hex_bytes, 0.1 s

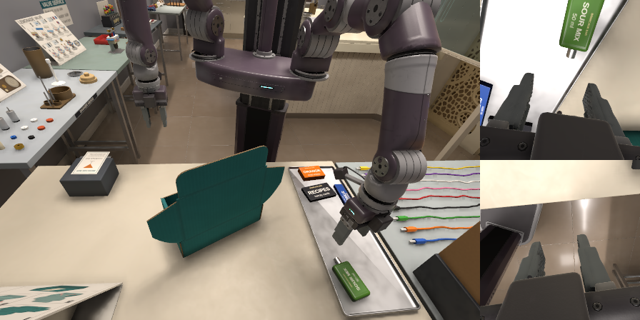R -264 407 670, 0 100 1, -98 0 -18, 42. L 299 471 302, 0 100 1, -93 0 -36, 63. Base. Camera 581, 4 64 77, 100 -6 0

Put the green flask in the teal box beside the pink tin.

8048028018008008008C78DC838807800805820544800800800
